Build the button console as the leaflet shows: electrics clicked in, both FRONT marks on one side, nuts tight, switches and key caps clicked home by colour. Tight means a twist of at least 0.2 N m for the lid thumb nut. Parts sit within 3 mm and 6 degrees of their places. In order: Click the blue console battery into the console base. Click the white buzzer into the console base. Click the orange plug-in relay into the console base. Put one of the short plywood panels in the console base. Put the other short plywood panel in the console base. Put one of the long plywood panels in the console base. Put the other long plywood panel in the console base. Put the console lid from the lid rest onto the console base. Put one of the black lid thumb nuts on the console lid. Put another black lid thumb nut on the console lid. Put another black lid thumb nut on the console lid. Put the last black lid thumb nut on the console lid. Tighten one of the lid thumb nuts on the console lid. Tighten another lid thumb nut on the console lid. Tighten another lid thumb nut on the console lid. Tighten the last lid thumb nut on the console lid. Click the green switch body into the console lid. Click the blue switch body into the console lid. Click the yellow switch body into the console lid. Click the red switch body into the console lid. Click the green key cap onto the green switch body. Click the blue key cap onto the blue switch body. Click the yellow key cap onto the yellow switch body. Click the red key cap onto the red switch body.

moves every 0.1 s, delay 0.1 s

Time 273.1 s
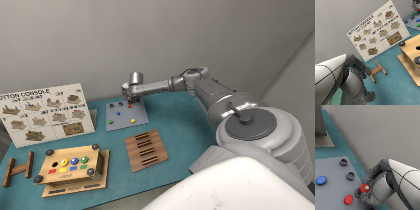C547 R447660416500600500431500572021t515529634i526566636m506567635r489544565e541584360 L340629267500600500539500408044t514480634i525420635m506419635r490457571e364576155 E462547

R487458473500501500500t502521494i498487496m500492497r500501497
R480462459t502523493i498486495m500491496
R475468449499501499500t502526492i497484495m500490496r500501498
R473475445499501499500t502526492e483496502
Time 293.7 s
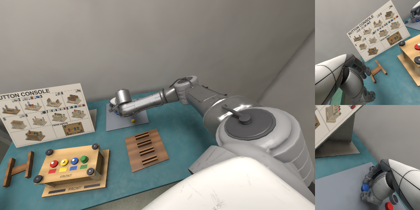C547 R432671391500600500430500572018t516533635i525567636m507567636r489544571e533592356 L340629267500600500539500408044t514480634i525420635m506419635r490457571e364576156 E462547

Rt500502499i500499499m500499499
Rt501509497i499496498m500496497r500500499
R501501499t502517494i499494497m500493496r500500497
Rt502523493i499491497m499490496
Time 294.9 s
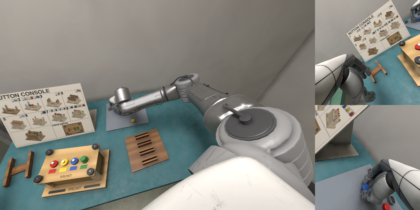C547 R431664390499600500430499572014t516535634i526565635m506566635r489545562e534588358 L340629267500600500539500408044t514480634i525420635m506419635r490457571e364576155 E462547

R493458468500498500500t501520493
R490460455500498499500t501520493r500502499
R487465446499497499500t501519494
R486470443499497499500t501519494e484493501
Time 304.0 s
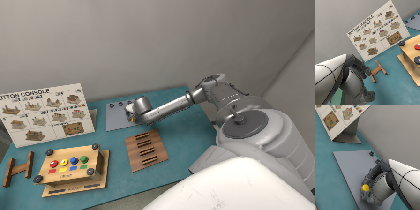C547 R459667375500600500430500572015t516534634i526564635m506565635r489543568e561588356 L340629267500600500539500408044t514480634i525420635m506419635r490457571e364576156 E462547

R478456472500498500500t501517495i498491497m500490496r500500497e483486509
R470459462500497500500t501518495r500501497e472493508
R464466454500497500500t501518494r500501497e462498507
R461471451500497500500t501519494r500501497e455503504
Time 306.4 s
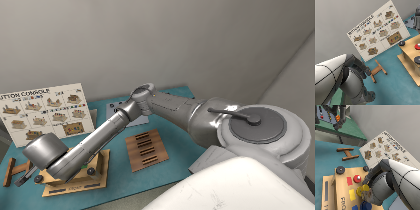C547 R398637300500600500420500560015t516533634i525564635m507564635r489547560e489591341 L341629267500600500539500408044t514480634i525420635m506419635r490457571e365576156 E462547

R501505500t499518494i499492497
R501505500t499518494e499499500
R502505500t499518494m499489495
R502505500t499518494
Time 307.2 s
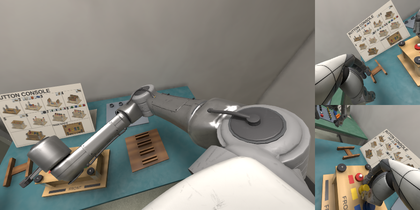C547 R398641301499600500420499560014t516533634i526563635m506564635r489547560e489592341 L341629267500600500539500408044t514480634i525420635m506419635r490457571e364576156 E462547

Rt498518495
Rt498518494
Rt498519494
Rt498514496i499495498m500493497
Rt499505499i500498499m500497499
R502504501t500499500i500501500m499500500
Rm500501500
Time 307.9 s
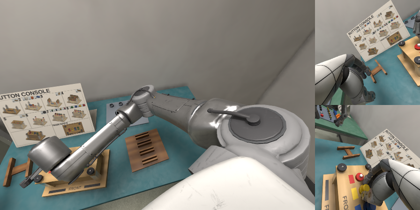C547 R398642301499600500420499560015t516532634i526563634m507564634r489547560e489592340 L341629267500600500539500408044t514480634i525420635m506419635r490457571e364576157 E462547

R502503500t500499500i500501500
Ri500501500m500502501
R502500500t500498500i500503500m500505502
R502492500t499494500i500508501m500512502r500499503
R503482501t498490500i500512501m500518502r500497506
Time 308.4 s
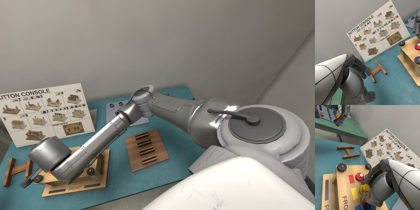C547 R398642301500600500420499560021t515529634i526566635m506566634r489547560e489592340 L341629267500600500539500408044t514480634i525420635m506419635r490457571e364576156 E462547

R505467506500499500500t498489500i500514501m500515501r500497507
R508458513500497500500t499491500i500512500m500509500r500498507e504474517
R515456528500495500500t499496500
R522461542499494499500t500499500r500500503
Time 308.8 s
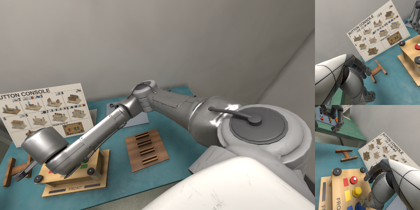C547 R400628304499600500418499558049t513517634i526582636m507584635r489543569e493583348 L341629267500600500539500408044t514480634i525420635m506419635r490457571e365576156 E462547

R527472553499493499500
R529482558500492500500r500500501e552477531
R531491560500492500500
R531495561500492500500
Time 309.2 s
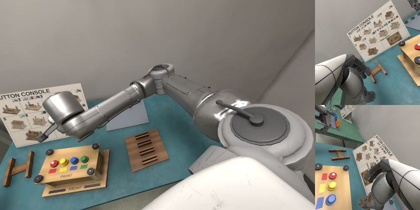C547 R409618323500600500413500550051t513517634i526584635m507584635r489543571e508576357 L341629267500600500539500408044t514480634i525420635m506419635r490457571e364576156 E462547

R531498560500491500500
R530498561500491500500
R530499560500491500500e545481508
R530499560500491500500e541478506
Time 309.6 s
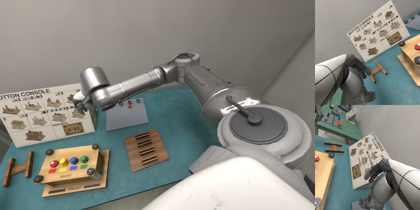C547 R421617349500600500408500538051t513517634i526584635m507584635r489543571e531569364 L340629267500600500539500408044t514480634i525420635m506419635r490457571e364576156 E462547

R531500561500490501500e535477504
R531501561500490501500
R530505560500491500500
R529513558500492500500
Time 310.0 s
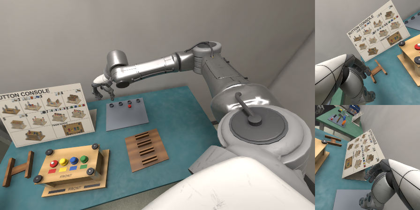C547 R433617374500600500403500524051t513517634i526584635m507584635r489543571e547559366 L340629267500600500539500408044t514480634i525420635m506419635r490457571e364576156 E462547

R528524554500492500500
R525535548501492500500
R520546539501492500500
R515554529501493500500
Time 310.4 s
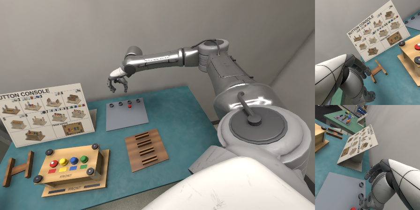C547 R445627397500600499401500512051t513517634i526584635m507584635r489543571e551559366 L340629267500600500539500408044t514480634i525420635m506419635r490457571e364576156 E462547

R510555518501494500500
R506551509501495500500
R503540503501497500500e483523495
R502529500501498500500
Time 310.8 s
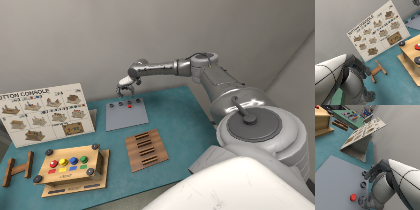C547 R449652406500600499400500503051t513517634i526584635m507584635r489543571e544574363 L340629267500600500539500408044t514480634i525420635m506419635r490457571e364576155 E462547

R502514500
hold
hold
R501499499
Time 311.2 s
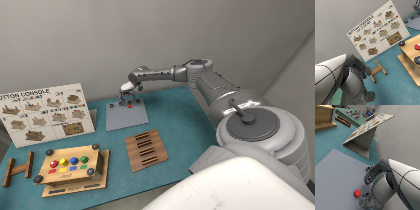C547 R449658407500600500400500501051t513517634i526584635m507584635r489543571e543576363 L340629267500600500539500408044t514480634i525420635m506419635r490457571e364576155 E462547

Rt500502500i500498500m500498500
R500502499t501505500i500495500m500495500
R500505499
R501509499t501505500i500495500m500495500
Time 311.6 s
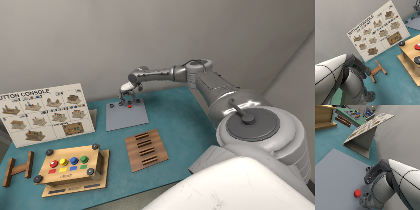C547 R449659407500600500400500501043t514521634i526580635m507580635r489543571e542577362 L340629267500600500539500408044t514480634i525420635m506419635r490457571e364576155 E462547

R501513499t501504500i500495500m500495500
R501517498t501504500i500495500m500495500
R501518499t501504500i500495500m500495500
R501516500t501504500i500495500m500495500
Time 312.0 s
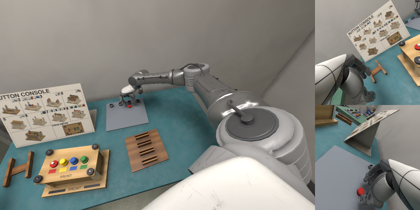C547 R449666407500600500400500501032t514526634i526574635m507574635r489543571e540581361 L340629267500600500539500408044t514480634i525420635m506419635r490457571e364576155 E462547

R501515499t501504500i500495500m500495500
R501511499t501504500i500495500m500495500
R501507499t501504500i500495500m500495500
Rt501504500i500495500m500495500
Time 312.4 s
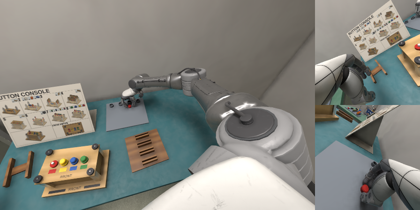C547 R449671407500600500400500501023t515530634i526568635m507569635r489543571e538584360 L340629267500600500539500408044t514480634i525420635m506419635r490457571e364576155 E462547

R501500499t501504500i500495500m500495500
Rt500499500i500495500m500495500
Rt500504499i499498499m500498499
Rt501512497i499496498m500496497r500500498
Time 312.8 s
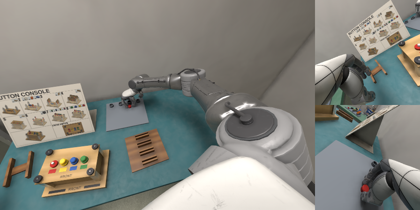C547 R449671407500600500400500501018t515530634i526564636m507564636r489543571e537585360 L340629267500600500539500408044t514480634i525420635m506419635r490457571e364576156 E462547

Rt502521494i498494497m500494496r500500497
R501500499t502521493i498492497m500492496r500500497
Rt502520494i498491497m499491496r500500497
Rt501519494i498490497r500500497
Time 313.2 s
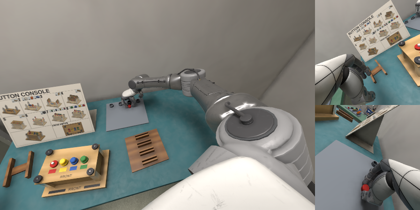C547 R449671407500600500400500501015t516534634i525564635m507565635r489543568e537585360 L340629267500600500539500408044t514480634i525420635m506419635r490457571e364576156 E462547

Rt501518494r500500497
R501498499t501519494r500500497
R501490499500501500500t501519494r500501497
R500479498t501519494r500501497e505485506
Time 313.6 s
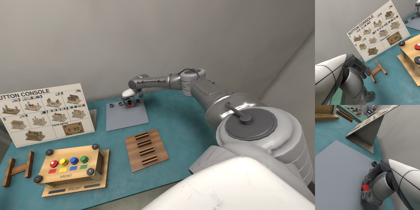C547 R449671406500600500400500501015t516534634i525564635m506564635r489544564e537585360 L340629267500600500539500408044t514480634i525420635m506419635r490457571e364576156 E462547

R496466491500503500500t501519494e511477508
R492460482500505500500t501519494r500501498
R484459468500507500500t501518494
R477463456500509500500t501518494r500502499
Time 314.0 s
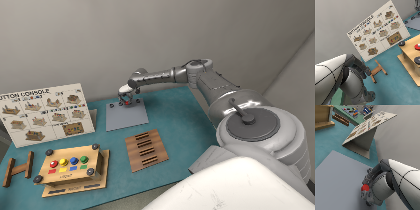C547 R446657402500600501400500507014t516534634i525564635m506564635r489545561e543576363 L340629267500600500539500408044t514480634i525420635m506419635r490457571e364576155 E462547

R471469448499511500500t500518494
R469476444499512500500t500518494
R469481443499513500500t500518494
R469483443500514501500t500518494
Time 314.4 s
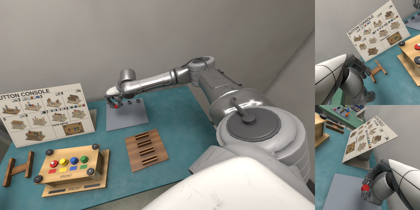C547 R432644377501600500403501525014t516534634i525564635m506564635r489547560e543576363 L340629267500600500539500408044t514480634i525420635m506419635r490457571e364576156 E462547

R468484442500515501500t500518494
R468485442500515500500t500518494
R468485442500515500500t500518494
R468485442500515500500t500518494
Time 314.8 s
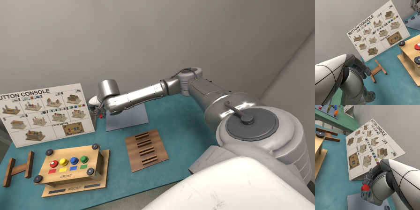C547 R420638357500600500410500543014t516534634i525564635m506564635r489547560e534584360 L340629267500600500539500408044t514480634i525420635m506419635r490457571e364576156 E462547

R468485442500515500500t499518494e445514483
R468485442500514500500t499518494e441510479
R469486442500514499500t499518494e439508474
R469487442500513499500t499518494e438506469
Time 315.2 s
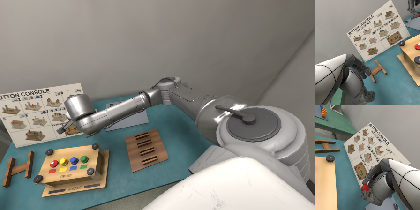C547 R407632333499600500421499562014t516534634i525564635m506564635r489547560e513590353 L340629267500600500539500408044t514480634i525420635m506419635r490457571e364576156 E462547

R469490442500512499500t499518494e440505464
R469494442500511500500t499518494e443505459
R472503448501509500500t499518494e452506459
R478512457501507500500t499518494m501491497e463507463
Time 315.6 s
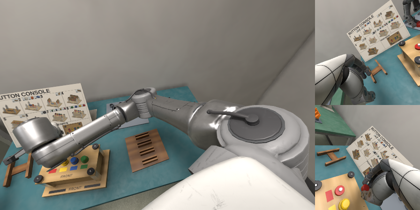C547 R392630307500600500434500575014t516534634i525564635m506564635r489547560e484594335 L341629267500600500539500408044t514480634i525420635m506419635r490457571e365576156 E462547

R486518472500505500500t498518494
R494519486t498518494
R499513496500501501500t498518494m499491496
Rt498518494
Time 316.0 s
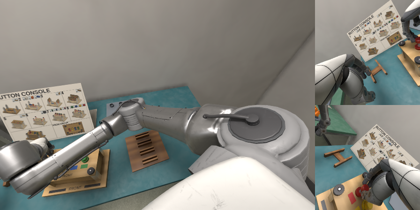C547 R388636299501600500438500578015t516534634i525564635m507565636r489547560e479596327 L341629267500600500539500408044t514480634i525420635m506419635r490457571e365576157 E462547

R502500500t498518494
Rt498518494
Rt498518494
Rt498518494
Rt498518494
Rt498518494
R502499500t498518494
